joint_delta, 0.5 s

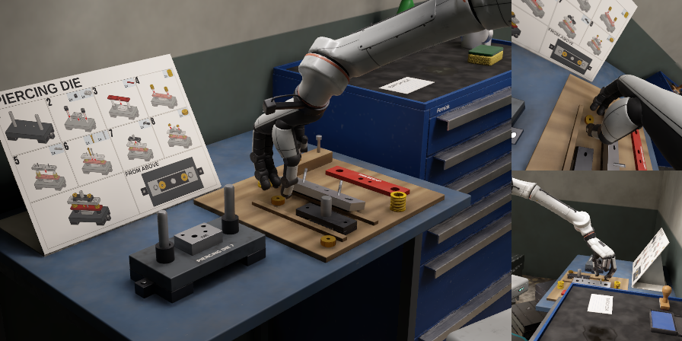R joints -26 7 110 -39 38 36, 611 224 57, -1 -1 -100, 100 1 -1, 33, tips 21 39 177, 34 94 178, 9 94 178, -14 57 94, -30 55 85. Torso joints 358. Base. Camera -554 966 645, 80 -47 -38, -51 -86 -1

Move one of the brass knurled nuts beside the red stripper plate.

R498504512480480538499t500500499i500500499m500500499r500500500l500500500 B500500500
